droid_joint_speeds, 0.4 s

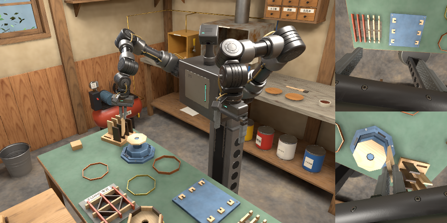R joints 126 14 -121 105 -64 24 -58, 520 -145 246, 7 -5 -100, 81 -57 9, 8. L joints -5 140 11 102 -78 49 115, 380 506 425, 0 0 -100, 0 -100 0, 110. Torso joints 735. Base. Camera 973 1084 920, -46 -77 -45, -85 53 -3

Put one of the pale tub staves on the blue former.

[-0.14, 0.00, -0.03, 0.04, 0.05, -0.16, 0.04, 1.00, -0.01, 0.00, 0.00, 0.00, 0.00, 0.00, 0.00, 0.00, 0.000, 0.000, 0.000, 0.000]
